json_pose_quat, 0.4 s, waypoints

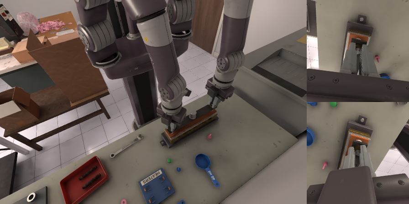R 390 -75 937, 0 0 -100, -88 -47 0, 12. L 390 151 938, -1 1 -100, 100 4 -1, 12. Base. Camera 632 -238 1436, -60 25 -76, 48 87 -9
{"right": {"position": [0.390, -0.075, 0.937], "rotation": [0.002, 0.856, -0.516, 0.001], "gripper": 0.012}, "left": {"position": [0.390, 0.151, 0.938], "rotation": [0.007, -0.695, -0.719, 0.003], "gripper": 0.012}, "base": [0.000, 0.000, 0.000]}

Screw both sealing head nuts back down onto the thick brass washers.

{"right": {"rotation": [0.000, 0.535, -0.845, 0.000], "gripper": 0.000}, "left": {"position": [0.391, 0.151, 0.938], "rotation": [0.007, -0.943, -0.332, 0.005], "gripper": 0.000}}
